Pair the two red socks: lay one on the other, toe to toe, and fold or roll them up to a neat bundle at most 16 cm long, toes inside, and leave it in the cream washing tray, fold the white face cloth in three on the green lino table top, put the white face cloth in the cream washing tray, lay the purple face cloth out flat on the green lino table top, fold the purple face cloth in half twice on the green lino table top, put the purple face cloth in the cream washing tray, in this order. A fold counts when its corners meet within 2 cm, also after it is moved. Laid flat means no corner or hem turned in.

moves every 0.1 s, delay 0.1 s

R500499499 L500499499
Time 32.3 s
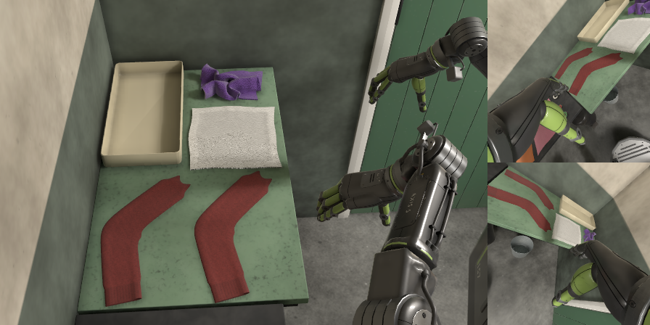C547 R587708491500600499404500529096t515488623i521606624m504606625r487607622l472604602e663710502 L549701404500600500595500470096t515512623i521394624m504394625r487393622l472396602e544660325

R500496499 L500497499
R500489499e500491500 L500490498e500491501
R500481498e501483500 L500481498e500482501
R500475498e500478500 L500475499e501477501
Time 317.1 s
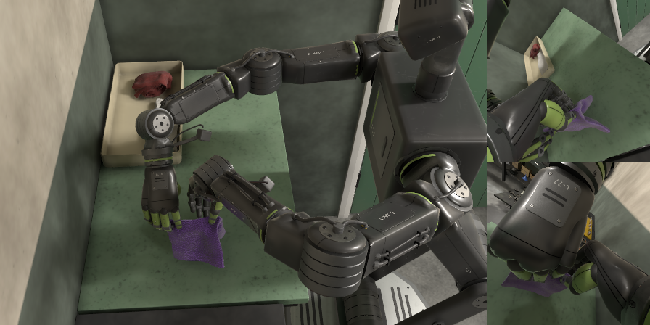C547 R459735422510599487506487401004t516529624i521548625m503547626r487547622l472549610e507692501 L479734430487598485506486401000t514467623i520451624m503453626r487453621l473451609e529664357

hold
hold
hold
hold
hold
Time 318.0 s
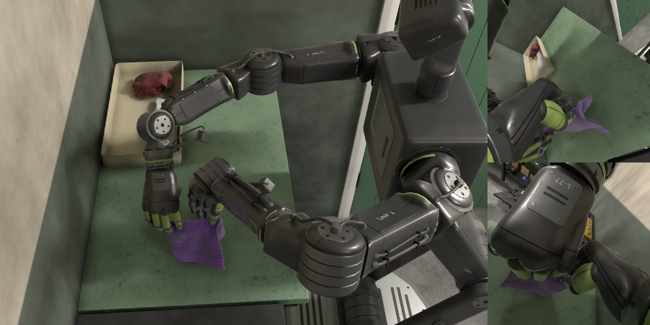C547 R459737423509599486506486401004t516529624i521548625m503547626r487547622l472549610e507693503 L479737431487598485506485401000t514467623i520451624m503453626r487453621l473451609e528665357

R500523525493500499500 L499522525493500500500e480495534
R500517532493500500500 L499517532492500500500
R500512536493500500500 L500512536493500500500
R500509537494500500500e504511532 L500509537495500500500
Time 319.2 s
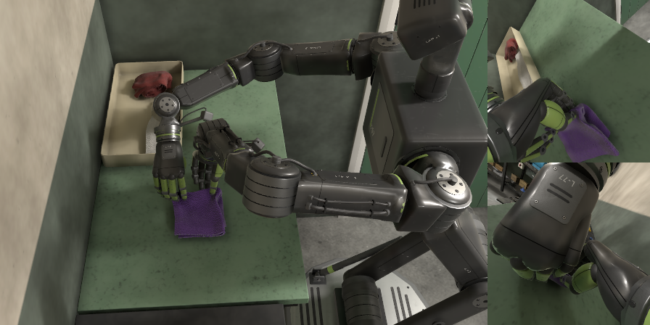C547 R457758463510595470505469405004t516529624i522548625m503548626r487547622l472549610e512711537 L477758470489594468505469405000t515467623i521452624m503453626r487453621l473451609e508675399

R500510525 L500509524
R500507522 L500507521
R500504516 L500504516
R501503509 L501502509
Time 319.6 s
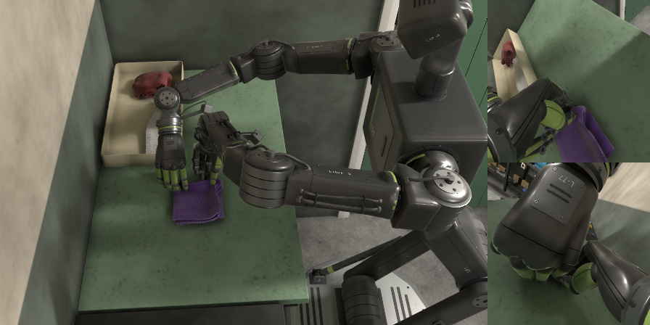C547 R456763474510595470506469405004t516529624i522548625m503548626r487547622l472549610e514714541 L476763481489594468505469405000t515467623i521452624m503453626r487453621l473451609e507681409

L501501503
hold
hold
hold
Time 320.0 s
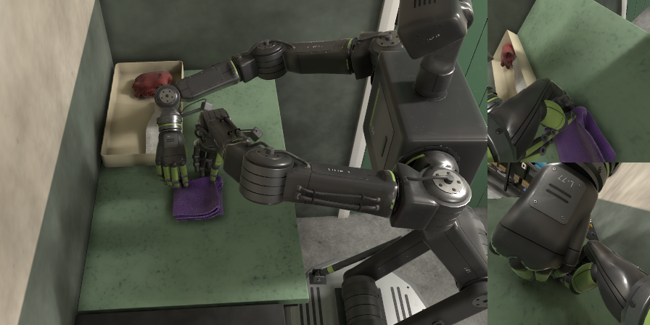C547 R456764477510595470506469405004t516529624i522548625m503548626r487547622l472549610e514714542 L476764484489594468505469405000t515467623i521452624m503453626r487453621l473451609e507683412

hold
hold
L501498498
hold
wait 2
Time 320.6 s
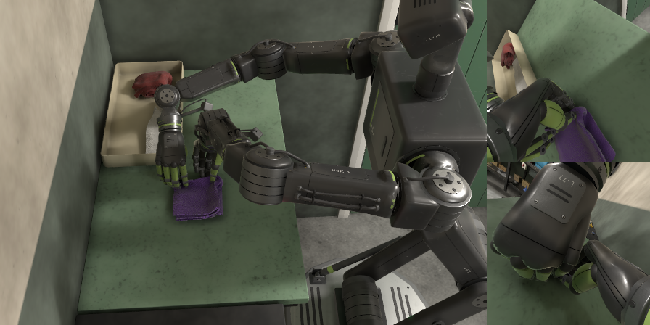C547 R456764477510595470506469405004t516529624i522548625m503548626r487547622l472549610e514714542 L476764484489594468505469405000t515467623i521452624m503453626r487453621l473451609e507683411

Lt505466484i498515492m502509494r500498501l499499500
Lt502482493i499501498m501496498r499488502l498492501
Lt501506500i500478502m500475502r499478502l498478502
Lt500519501i500475501m500473501r499471500l500471500
Lt500524502i500478500m501479499r501479499
Lt500516501i500485499m501487498l502489498
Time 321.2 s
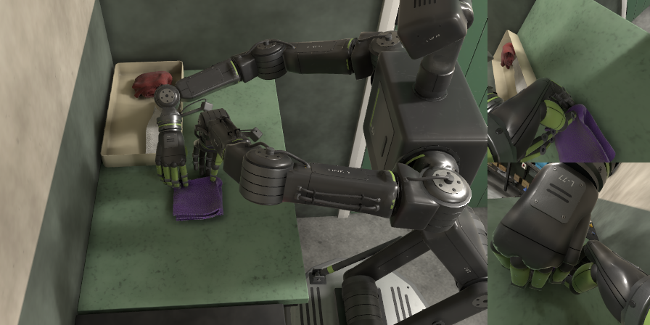C547 R456764477510595470506469405004t516529624i522548625m503548626r487547622l472549610e514714542 L476764484489594468505469405031t515476624i521431626m503429627r486428623l471426611e507683411

L501499499500500501500t500505500i500493500r501495499l501495499
Lm500497500
hold
hold
